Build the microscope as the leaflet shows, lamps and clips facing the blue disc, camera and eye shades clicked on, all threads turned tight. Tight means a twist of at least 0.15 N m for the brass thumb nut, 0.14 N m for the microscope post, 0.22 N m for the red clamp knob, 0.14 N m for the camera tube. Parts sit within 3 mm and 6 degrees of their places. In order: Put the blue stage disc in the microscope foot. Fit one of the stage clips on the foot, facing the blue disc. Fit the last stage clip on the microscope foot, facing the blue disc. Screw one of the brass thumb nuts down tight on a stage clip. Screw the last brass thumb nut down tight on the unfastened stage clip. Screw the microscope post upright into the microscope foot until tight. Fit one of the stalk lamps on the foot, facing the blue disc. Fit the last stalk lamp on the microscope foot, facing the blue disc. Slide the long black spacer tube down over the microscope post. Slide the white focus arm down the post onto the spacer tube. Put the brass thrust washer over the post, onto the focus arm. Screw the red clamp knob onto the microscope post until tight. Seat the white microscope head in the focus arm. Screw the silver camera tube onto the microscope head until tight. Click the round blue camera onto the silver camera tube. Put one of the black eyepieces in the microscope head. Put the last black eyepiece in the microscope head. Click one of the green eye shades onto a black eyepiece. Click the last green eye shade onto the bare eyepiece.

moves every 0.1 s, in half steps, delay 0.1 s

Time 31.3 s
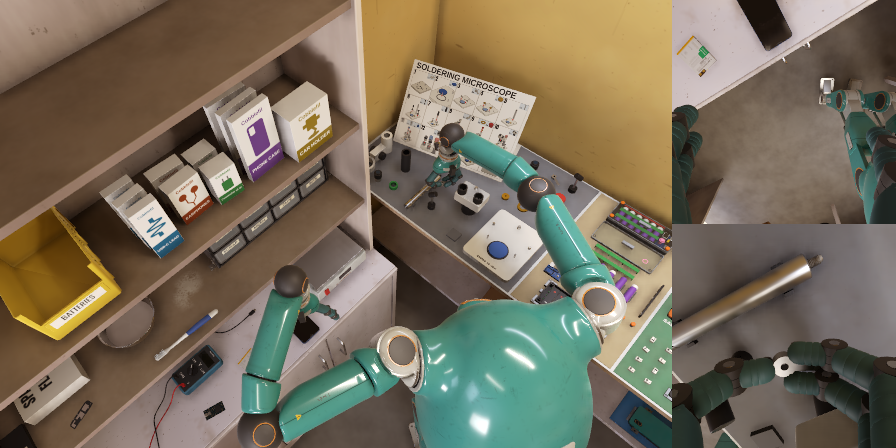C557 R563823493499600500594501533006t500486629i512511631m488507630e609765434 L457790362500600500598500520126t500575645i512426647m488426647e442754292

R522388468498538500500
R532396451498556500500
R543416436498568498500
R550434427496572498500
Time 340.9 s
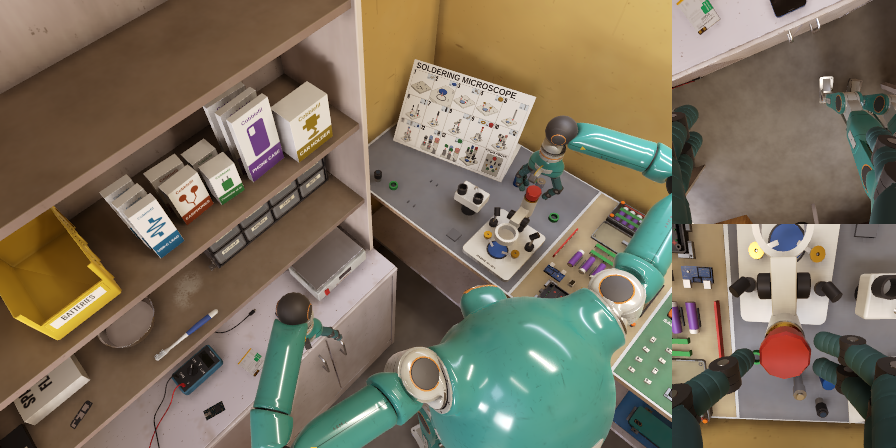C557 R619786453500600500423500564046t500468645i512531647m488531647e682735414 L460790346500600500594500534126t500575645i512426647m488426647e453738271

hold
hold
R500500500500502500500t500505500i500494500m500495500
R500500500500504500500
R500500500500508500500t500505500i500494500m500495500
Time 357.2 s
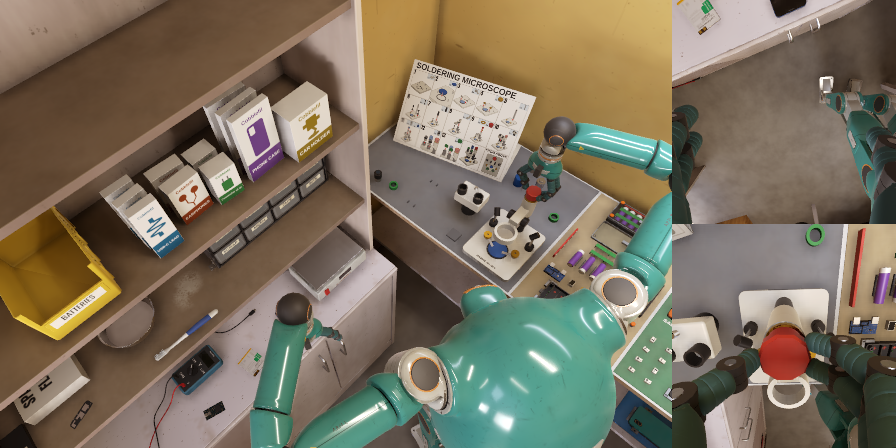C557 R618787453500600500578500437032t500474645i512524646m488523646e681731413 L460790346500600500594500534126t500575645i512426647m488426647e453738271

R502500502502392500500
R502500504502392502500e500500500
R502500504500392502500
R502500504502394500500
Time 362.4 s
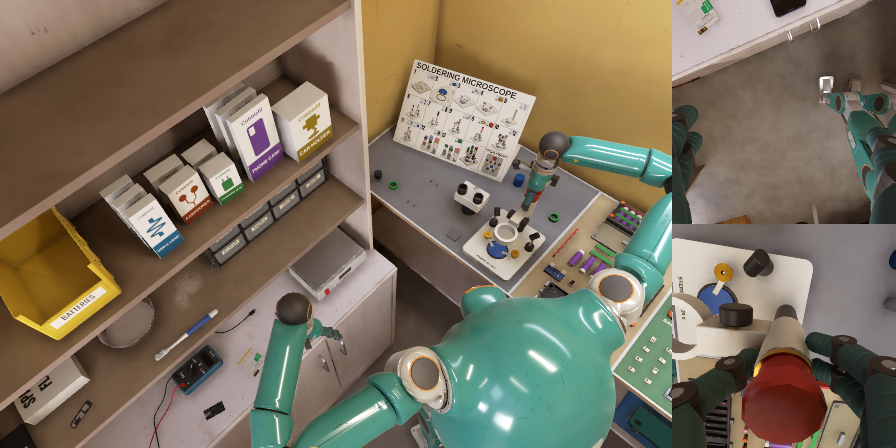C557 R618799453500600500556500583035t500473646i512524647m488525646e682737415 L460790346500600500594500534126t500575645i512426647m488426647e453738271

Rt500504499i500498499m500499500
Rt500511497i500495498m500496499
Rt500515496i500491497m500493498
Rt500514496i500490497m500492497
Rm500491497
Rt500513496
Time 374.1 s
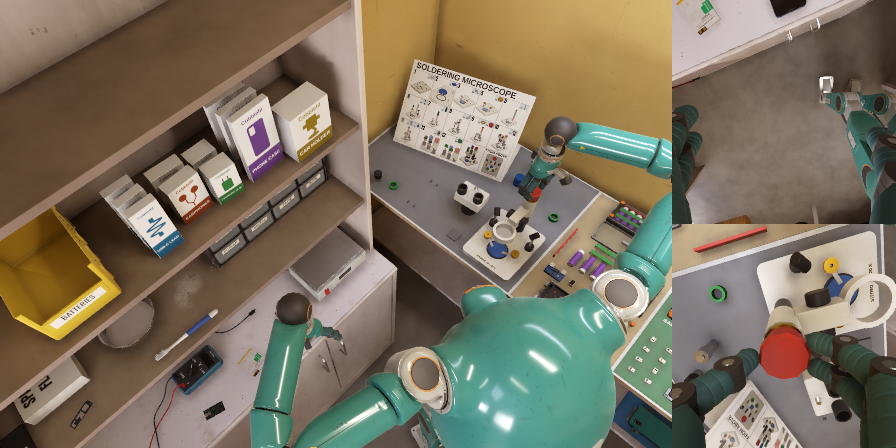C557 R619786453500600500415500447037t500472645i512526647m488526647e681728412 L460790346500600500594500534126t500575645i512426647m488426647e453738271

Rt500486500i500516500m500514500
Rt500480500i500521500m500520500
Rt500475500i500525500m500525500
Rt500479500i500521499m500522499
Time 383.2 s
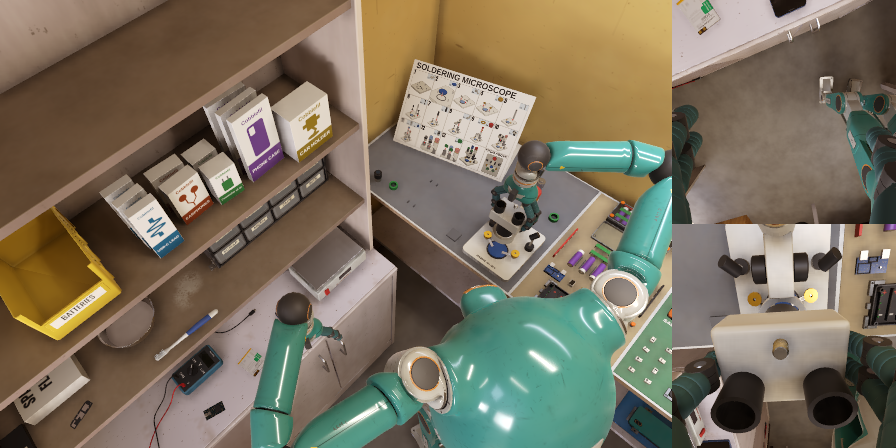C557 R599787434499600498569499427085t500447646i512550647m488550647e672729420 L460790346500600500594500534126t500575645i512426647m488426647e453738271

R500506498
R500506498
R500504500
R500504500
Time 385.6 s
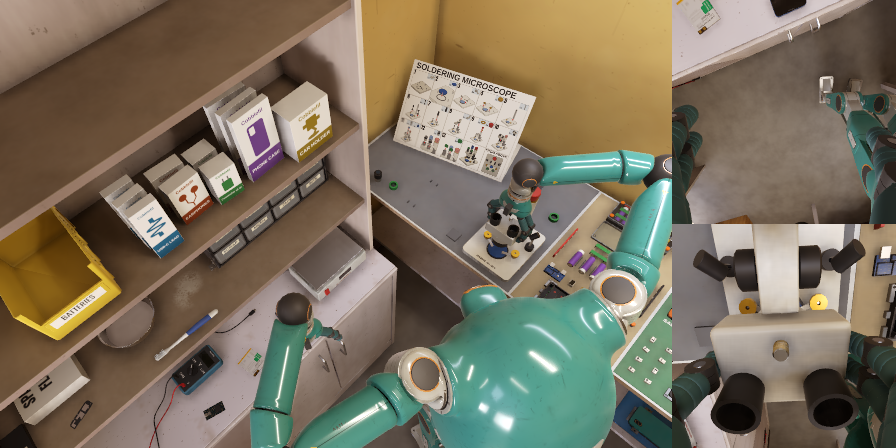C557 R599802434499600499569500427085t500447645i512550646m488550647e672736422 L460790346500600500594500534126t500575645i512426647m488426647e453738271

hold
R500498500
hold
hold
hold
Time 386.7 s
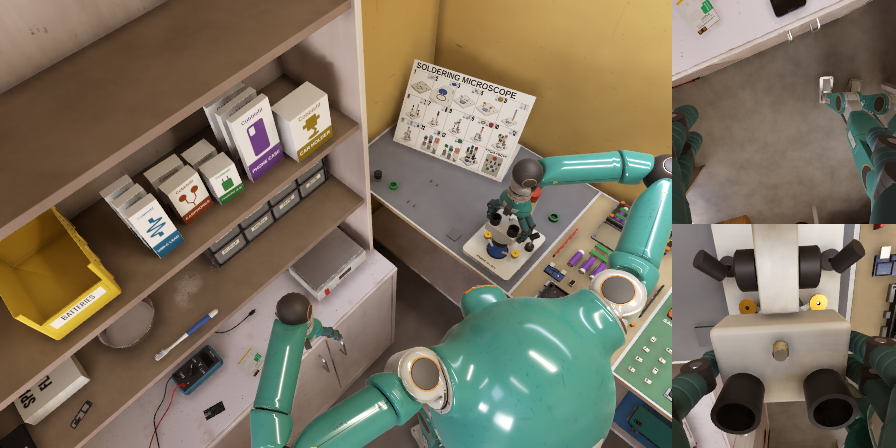C557 R599802434499600499569500427091t500444645i512553646m488553647e672736422 L460790346500600500594500534126t500575645i512426647m488426647e453738271

Rt500491500i500509500m500509500
Rt500493500i500507500m500507500
Rt500496500m500504500
hold
Rt500501500
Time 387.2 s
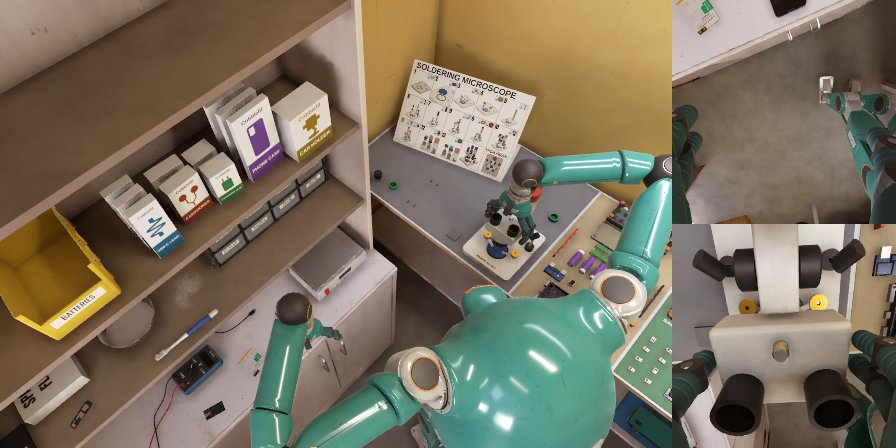C557 R599802434499600499569500427106t500438645i512560646m488560647e672736422 L460790346500600500594500534126t500575645i512426647m488426647e453738271

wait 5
R500498500
R500486500
R500470500
R500452500
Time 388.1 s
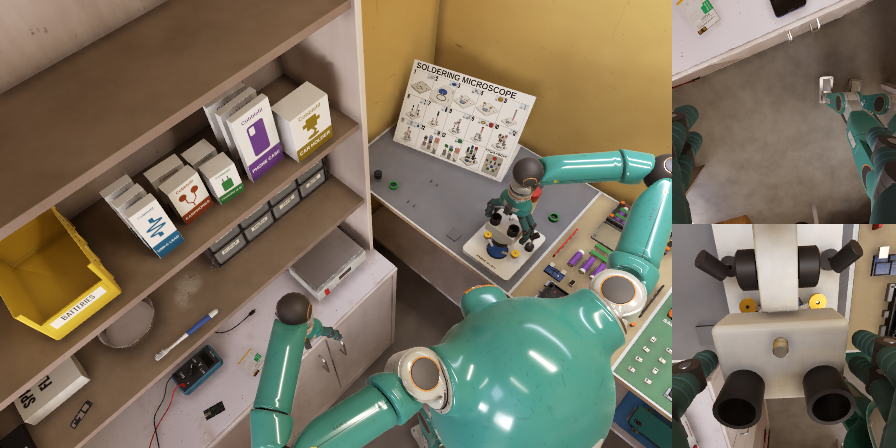C557 R599800434499600499569500427105t500438645i512560646m488560647e672735422 L460790346500600500594500534126t500575645i512426647m488426647e453738271

R500440500
R500446500
R500460502
R500480502
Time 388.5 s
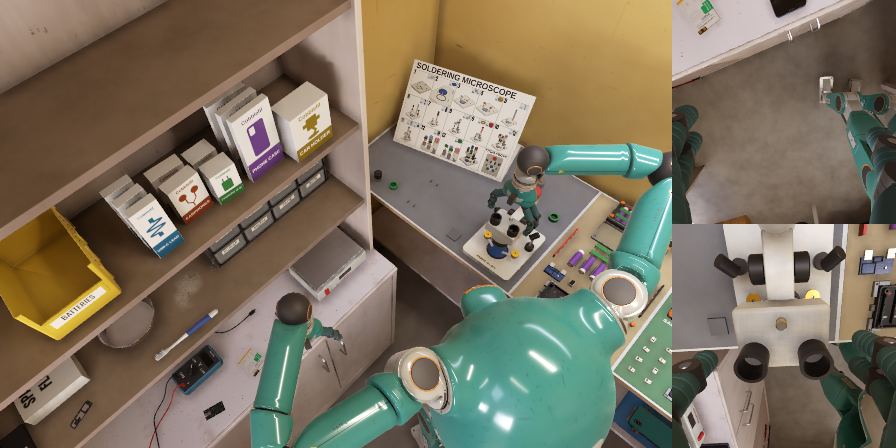C557 R599789434499600499569500427105t500438645i512560646m488560647e672731420 L460790346500600500594500534126t500575645i512426647m488426647e453738271

hold
hold
R500486500t500504500i500496500m500497500
R505474507500498500500t500512500i500487500m500489500
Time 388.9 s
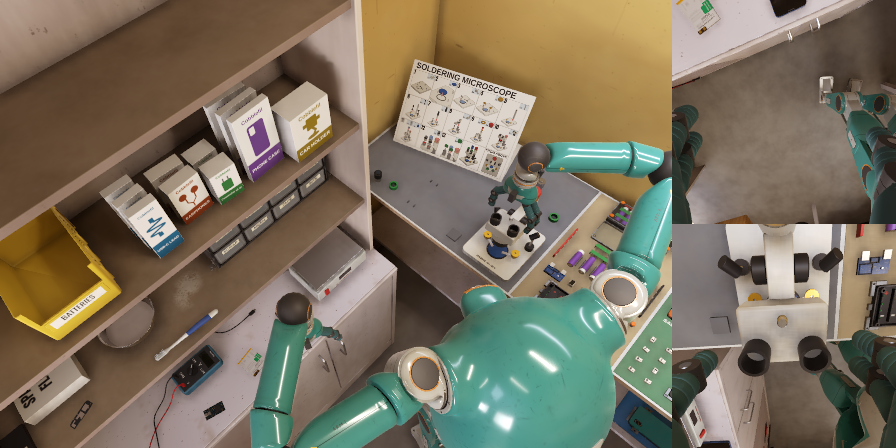C557 R599787434499600499569500427105t500438645i512560646m488560647e672730420 L460790346500600500594500534126t500575645i512426647m488426647e453738271

R516468522500490500500t500512500i500487500m500488500
R530470539500482500500t500509500i500487500m500489500
R544474559500470500500t500505500i500487500m500488500
R554476572500460500500t500504500i500487500m500488500e517500488
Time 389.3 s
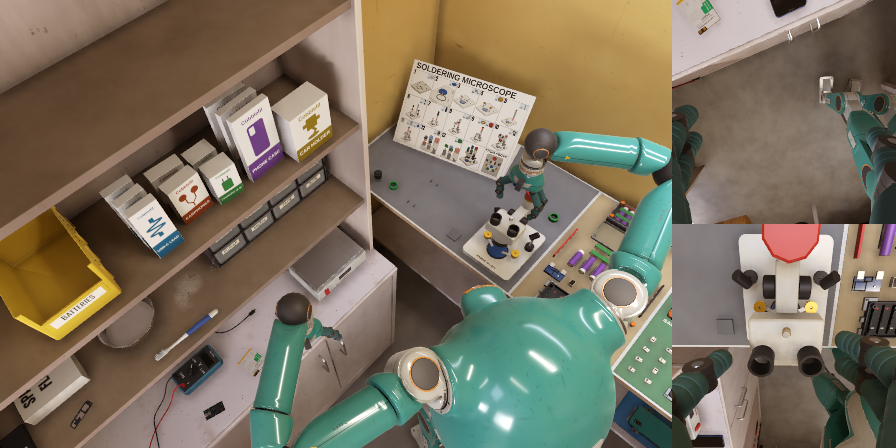C557 R603780440499600498576499435079t500451645i512545646m488547647e673729419 L460790346500600500594500534126t500575645i512426647m488426647e453738271

R558480577502452500500t500505500i500488500m500488500e515502490
R560482579502446500500t500508500i500488500m500488500e511504493
R560492579502442500500t500509500i500489500m500488500e506508499
R562500579504438500500t500512500i500495500m500495500e502508502
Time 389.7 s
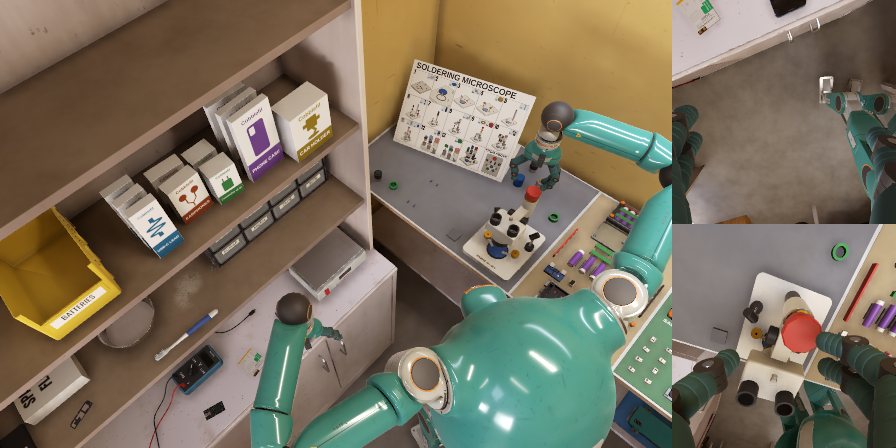C557 R616776457500600498594500466057t500457645i512531646m488533647e677730417 L460790346500600500594500534126t500575645i512426647m488426647e453738271

R558518577502438500500t500512500i500496500m500495500
R556526573504440500500t500512500m500496500
R551544568502440498500t500506499i500493499m500492499
R548556562502440500500t500502500i500499500m500498500
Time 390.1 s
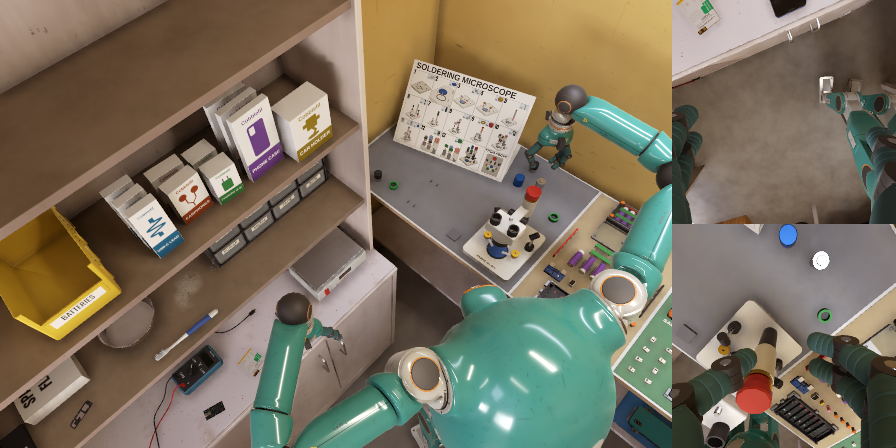C557 R629780473500600499599500510037t500471645i512525646m488526647e677733418 L460790346500600500594500534126t500575645i512426647m488426647e453738271

R542568555502442500500t500506499i500496499m500495499
R539576551504444500500t500502500i500502500m500501500
R535582546504448500500
R534582540502454500500i500502501
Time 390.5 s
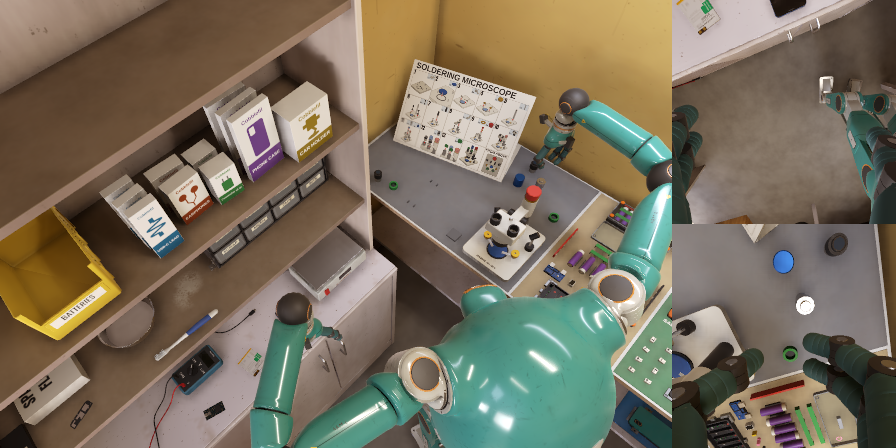C557 R638795485500600499586500551031t500475645i512523646m488523646e675740421 L460790346500600500594500534126t500575645i512426647m488426647e453738271

R525578531502466500500t500499501
R516570520502478500500m500501500
R509556509500488500500
R504538502
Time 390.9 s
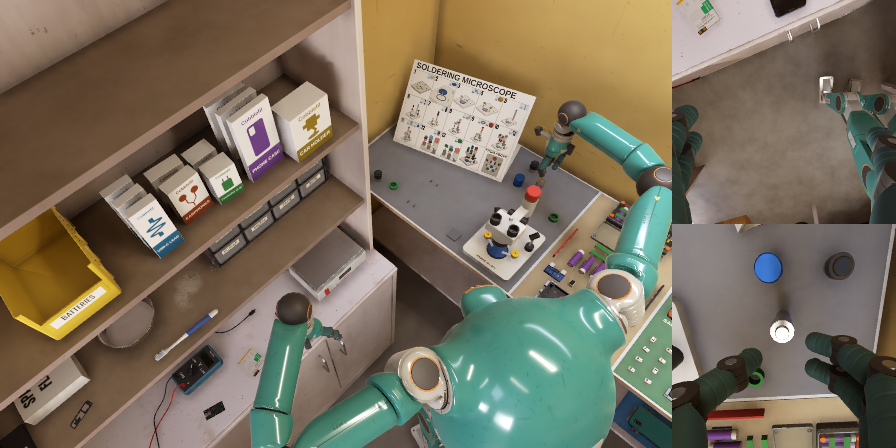C557 R643811490500600499573500569033t500474646i512525647m488524646e674748423 L460790346500600500594500534126t500575645i512426647m488426647e453738271

R500518500
R500504500
hold
hold
R496512498502500500500
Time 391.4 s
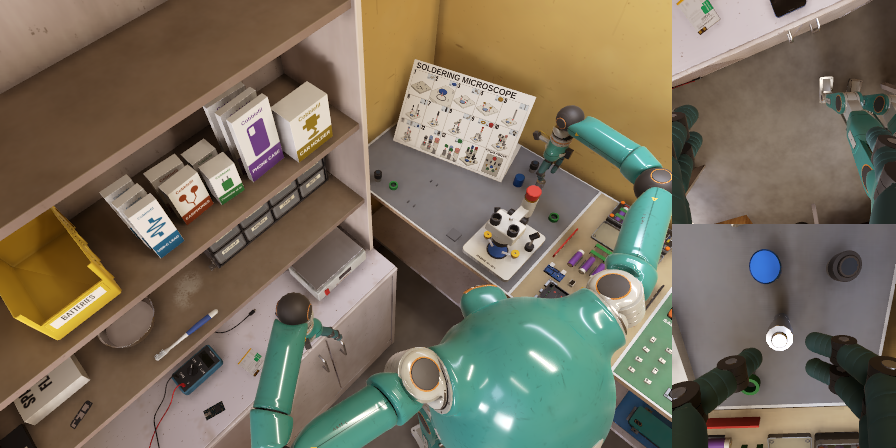C557 R643815491500600499572500569034t500474646i512525647m488525646e673750424 L460790346500600500594500534126t500575645i512426647m488426647e453738271

R494526495
R496538496
R496544498e498510502
R498540498
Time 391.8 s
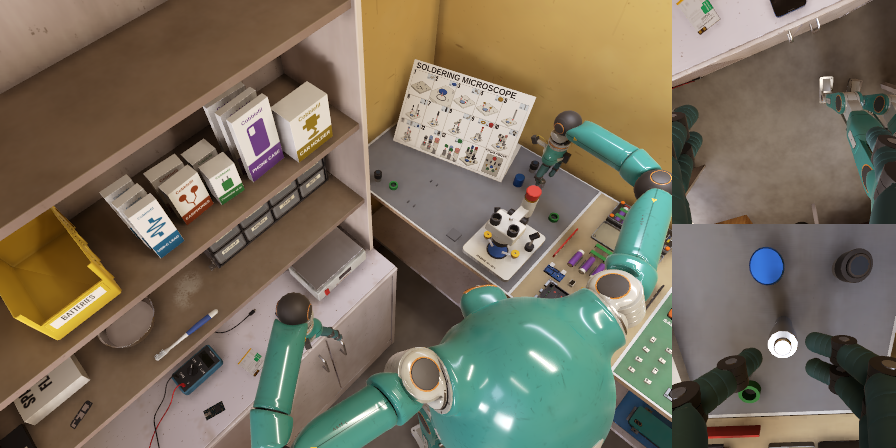C557 R642820490500600500572500569034t500474646i512525647m488525646e674752423 L460790346500600500594500534126t500575645i512426647m488426647e453738271

R498526500
R500514500
hold
hold
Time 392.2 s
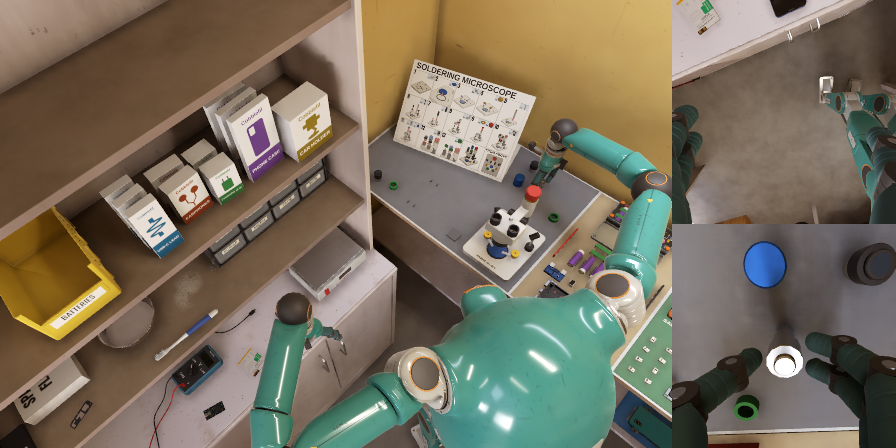C557 R642826490500600500572500569034t500474646i512525647m488525646e673754424 L460790346500600500594500534126t500575645i512426647m488426647e453738271

hold
R498498500t500506500i500495500m500495500
R496498500
Rt500506500i500495500
Rt500506500i500495500m500495500
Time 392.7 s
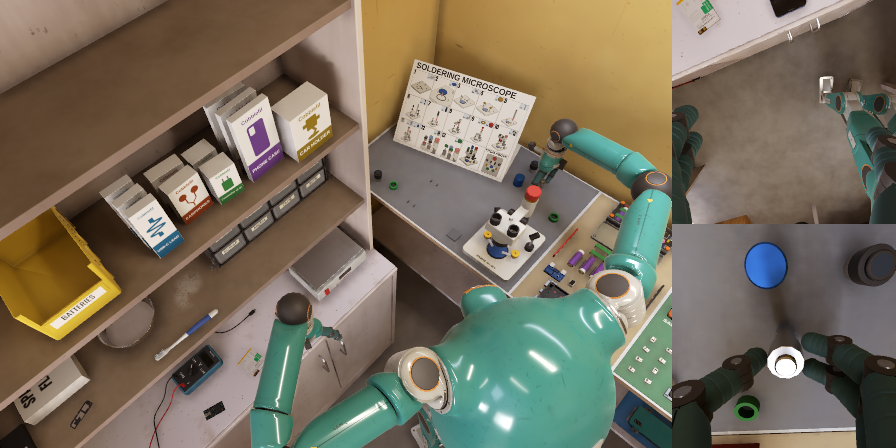C557 R642826490500600500572500569025t500479646i512521647m488521646e673754424 L460790346500600500594500534126t500575645i512426647m488426647e453738271

Rt500506500i500495500
R500496500t500502499i500499500m500499500
R500480500t500509496i500494497m500494498
R496460500t500517492i500487495m500488495
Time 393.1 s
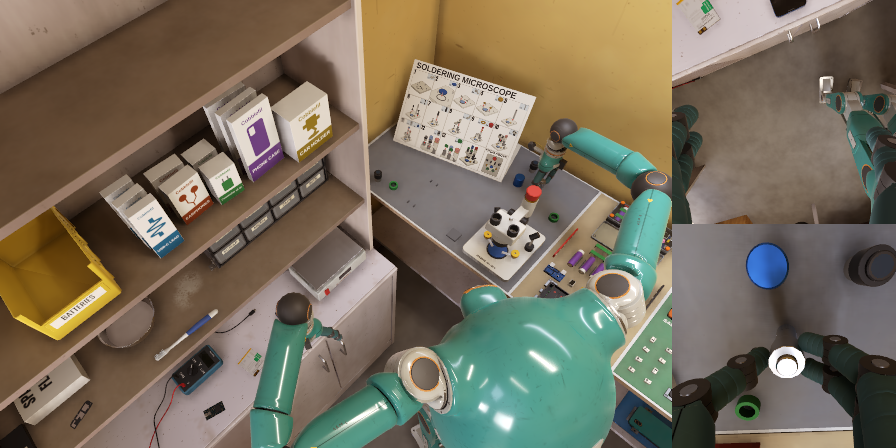C557 R642825490500600500572500569021t500481646i512519647m488520647e673753424 L460790346500600500594500534126t500575645i512426647m488426647e453738271

R475440493502490500500t500522490i500483493m500483493
R451430485500478500500t500520491
R428428478500462500500t500520491
R410434474500450500500
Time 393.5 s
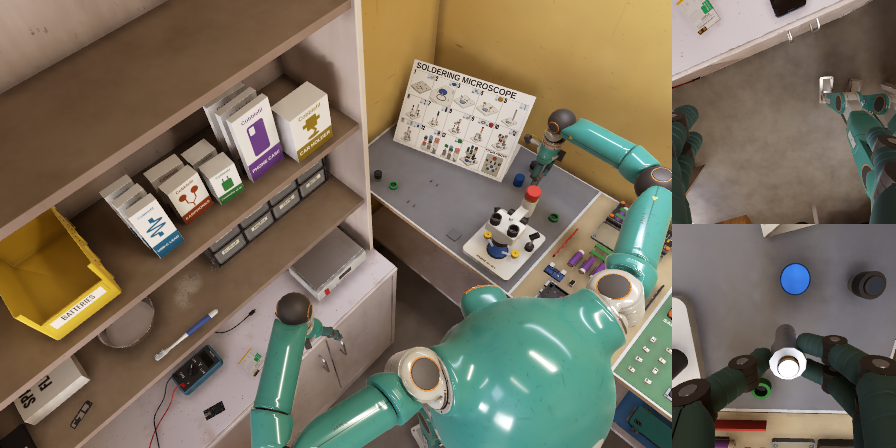C557 R634812488500600501564499577018t500483645i512518646m488519646e673749424 L460790346500600500594500534126t500575645i512426647m488426647e453738271

R403438469500440500500
R403440465500434500500
R412440454500434500500
R424440443500434500500
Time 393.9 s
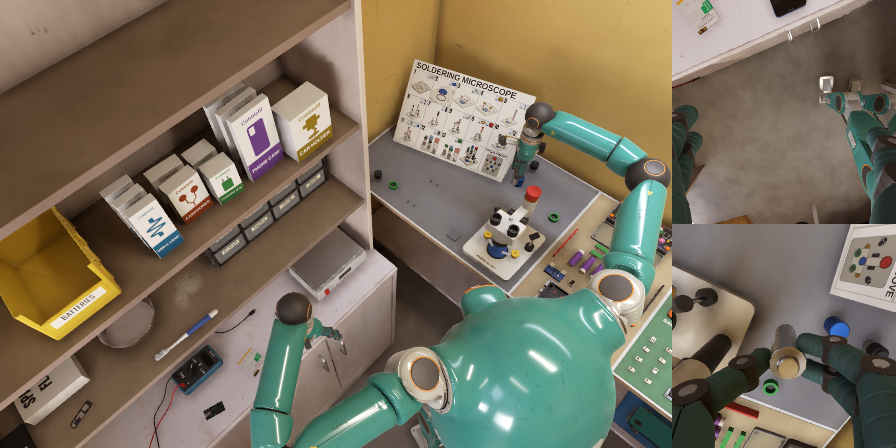C557 R614799481500600501523499597018t500483645i512518646m488519646e667744427 L460790346500600500594500534126t500575645i512426647m488426647e453738271

R441440429500432500500
R455438415498430502500e505468490
R474440407498434502500e518466484
R489442400500436500500
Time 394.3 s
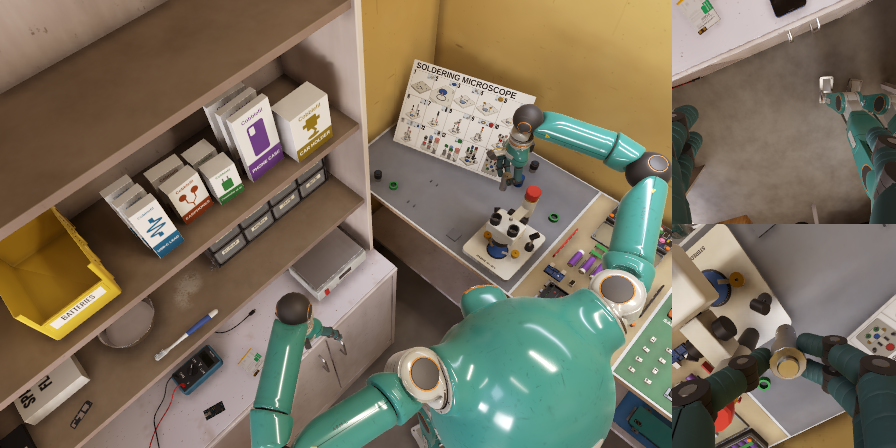C557 R602785465500600501472499596018t500483645i512518646m488519646e665738427 L460790346500600500594500534126t500575645i512426647m488426647e453738271

R497448397500442500500
R501454401498452500500
R499472415498464500500
R501490436498476500500
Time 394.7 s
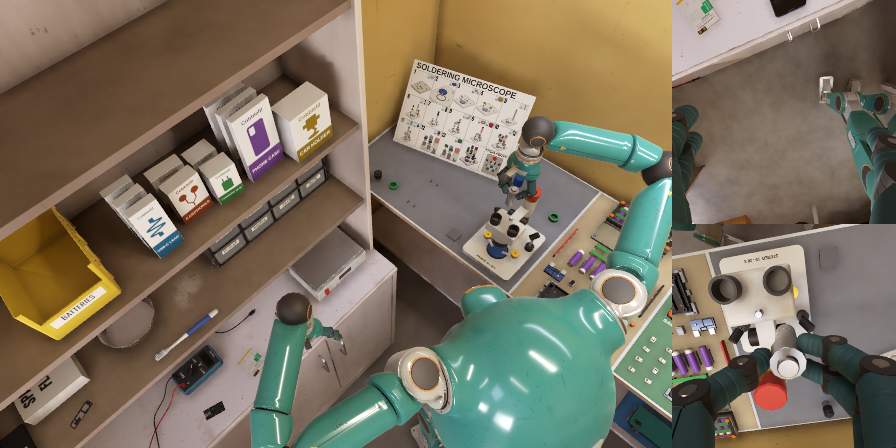C557 R601775443500600502436499577018t500483645i512518646m488519646e670733422 L460790346500600500594500534126t500575645i512426647m488426647e453738271

R500510464
R499524488498498502500
R500520498
hold
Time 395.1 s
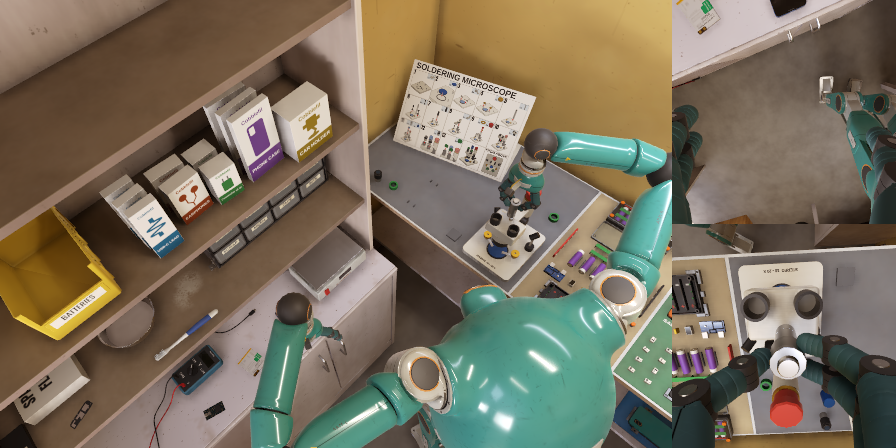C557 R601778436500600501430499572018t500483645i512518646m488519646e672733421 L460790346500600500594500534126t500575645i512426647m488426647e453738271

hold
hold
R502500500
R506502501502500500500
R508502501
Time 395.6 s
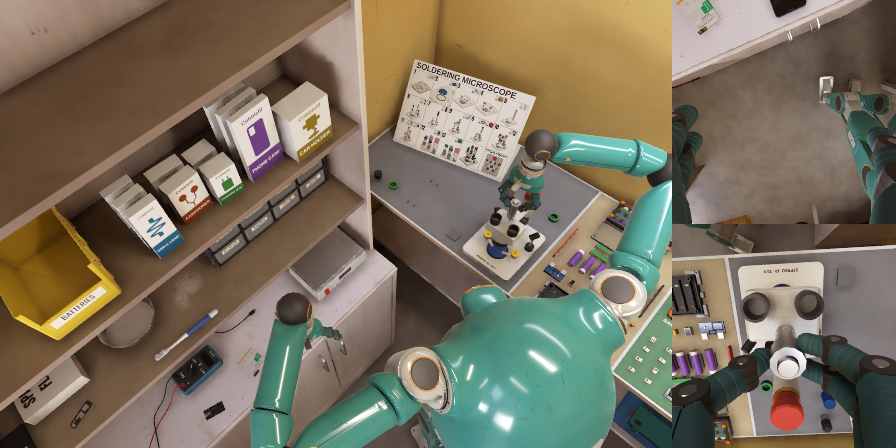C557 R601778436499600501431499572018t500483645i512518646m488519646e673733421 L460790346500600500594500534126t500575645i512426647m488426647e453738271

R508502501
R506504503502500502500
R502506502
R500508500500500500500
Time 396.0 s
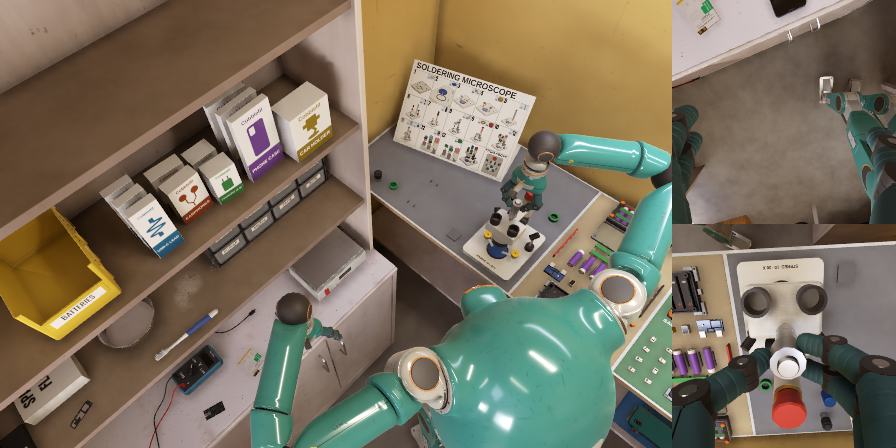C557 R602779437499600502431497572018t500483645i512518646m488519646e675733419 L460790346500600500594500534126t500575645i512426647m488426647e453738271

R500508498
R500508500
R500508500e500496498
R500508500
